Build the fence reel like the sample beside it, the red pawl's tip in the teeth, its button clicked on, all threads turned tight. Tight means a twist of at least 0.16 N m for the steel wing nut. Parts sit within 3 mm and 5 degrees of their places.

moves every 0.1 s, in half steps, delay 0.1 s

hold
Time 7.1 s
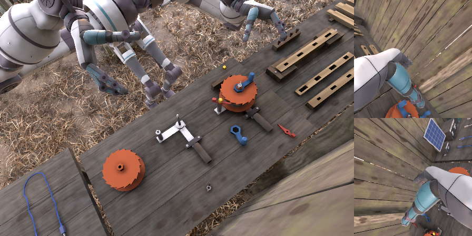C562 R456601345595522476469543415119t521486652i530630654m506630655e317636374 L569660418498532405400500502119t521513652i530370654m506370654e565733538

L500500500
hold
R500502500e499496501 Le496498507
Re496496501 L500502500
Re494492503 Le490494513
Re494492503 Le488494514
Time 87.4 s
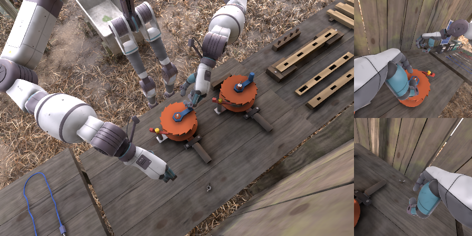C562 R468696296515599503576490435014t524534633i526582635m508554593e337634368 L486688371431568478471502596012t524465634i526420635m509446593e559674510

R577544459463486530500 L575476578500454503500
R577544459461486532500 L574478576500456503500
R576544458461486532500e609516484 L572478572500458503500
R576546458464488532500e612514489 L568480568500458503500
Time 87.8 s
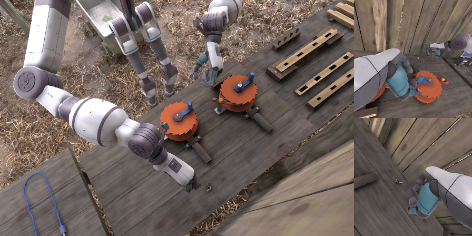C562 R485705286494597476584492446014t524534633i526582635m508554593e360640362 L503682387441567455440501580012t524465634i526420635m509446593e558678535

R574548459464488532500e613518496 L558484558500464503500
R570552466466488528500e609520503 L547490546501470501500
R557550478471490522500e586522509 L538492533500478500500
R541546491480492517500 L525494523500484500500
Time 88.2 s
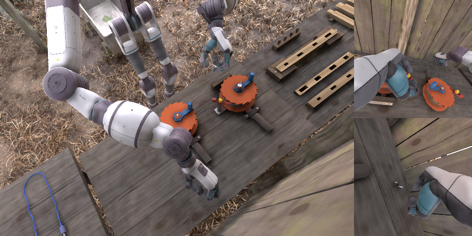C562 R500714277477585452589498455014t524534633i526582635m508554593e385643361 L515678399453565441422500562012t524465634i526420635m509446593e554679551

R521546505 L511500512
R508534509496498501500
R501520507
hold
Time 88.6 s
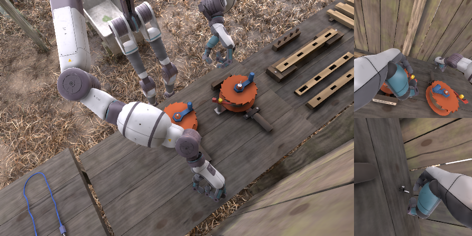C562 R504722277474580446590500457014t524534633i526582635m508554593e394647363 L518677401456565439419500558012t524465634i526420635m509446593e553679555

hold
R500502500
hold
hold
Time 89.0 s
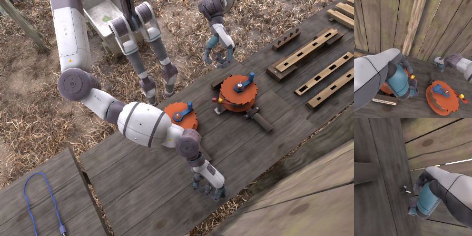C562 R504723277474580446590500457014t524534633i526582635m508554593e394648364 L518678401456565439419500558012t524465634i526420635m509446593e553679555

R505512511
R509522524
R511528528
R510522521
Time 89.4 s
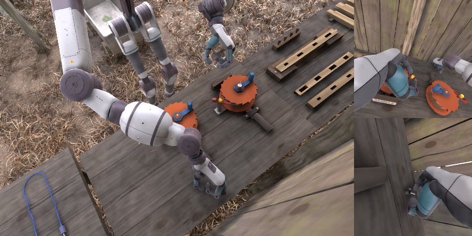C562 R505726281474580446590500457014t524534633i526582635m508554593e395650365 L517678401456565439419500559012t524465634i526420635m509446593e553679555

R507516513
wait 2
Ri500501500
Rt500501500i500498500
Rt500505500i501495500
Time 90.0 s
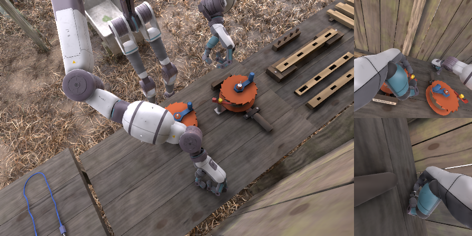C562 R507728283474580446590500457014t524534633i526582635m508554593e395652366 L517678401456565439419500559012t524465634i526420635m509446593e553679555

hold
Ri501495500
Ri500495500
hold
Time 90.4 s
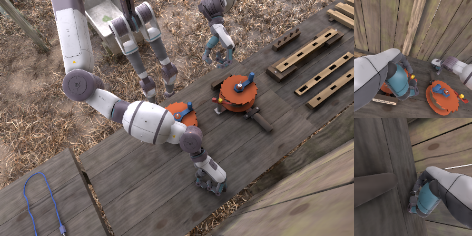C562 R507728283474580446590500457007t524538633i527577635m508554593e395652366 L518678401456565439419500559012t524465634i526420635m509446593e553679555

Rt499501500i500495500
Rt500503500i500500501
Rt500499500i500499500
R497502500t500501499i500498499m500500498
